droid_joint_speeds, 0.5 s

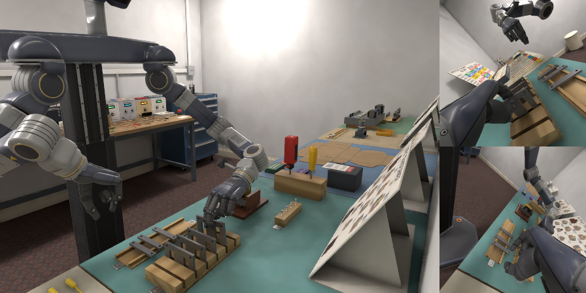R joints 83 44 -78 112 87 -99 -64, 331 -213 162, 0 4 -100, 0 100 4, 15, tips 15 26 124, 15 68 125, 6 43 74, -10 40 66, -21 39 59. L joints 37 48 -80 67 110 -61 -84, 486 12 75, 0 -42 -91, 1 91 -42, 0, tips 20 -60 114, 22 -73 127, 4 -73 125, -9 -33 68, -20 -33 62. Torso joints 629. Base. Camera 934 -541 479, -59 77 -25, 79 61 -2

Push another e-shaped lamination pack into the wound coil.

[0.00, 0.00, -0.01, 0.00, -0.01, 0.00, -0.01, 0.85, 0.000, 0.000, 0.000, 0.000, 0.000, 0.000, 0.000, 0.000, 0.000, 0.000, 0.000, 0.000, 0.000, 0.000, 0.000, 0.36, 0.43, -0.22, 0.78, -0.34, 0.25, 1.27, 1.00, 0.000, 0.000, 0.000, 0.000, 0.000, 0.000, 0.000, 0.000, 0.000, 0.000, 0.000, 0.000, 0.000, 0.000, 0.000, 0.002, 0.000, 0.000, 0.000]
